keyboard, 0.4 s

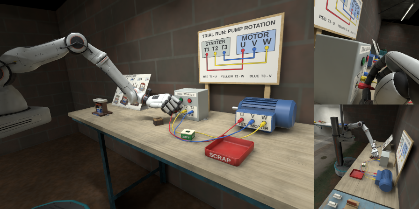R 103 288 991, 66 75 3, 60 -51 -62, 0, tips 25 53 153, 27 81 156, 9 62 91, -14 59 81, -31 59 74. Base. Camera 1111, -2 22 97, 100 8 0

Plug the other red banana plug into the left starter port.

> d6 r1 w7 thumb 0 1 1 middle 0 2 -1 ring 0 1 -1 little -1 0 -1
